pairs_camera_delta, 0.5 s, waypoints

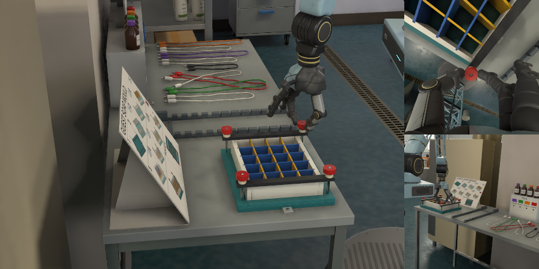R 287 -39 1755, -1 88 47, -62 -38 69, 25, tips 0 -26 176, 30 100 175, 0 22 178, -30 107 171. Base. Camera 1736, -2 -90 -44

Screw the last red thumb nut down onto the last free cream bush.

position x=+2 y=-1 z=+1 rotation rx=+1.2 ry=+58.4 rz=+28.5 grip=-14 thumb thumb_x=+0 thumb_y=+14 thumb_z=-5 index index_x=+0 index_y=+0 index_z=+0 middle middle_x=+0 middle_y=-21 middle_z=-8 ring ring_x=+0 ring_y=+1 ring_z=-1 | base forward=+0 left=+0 turn_left=+0.0
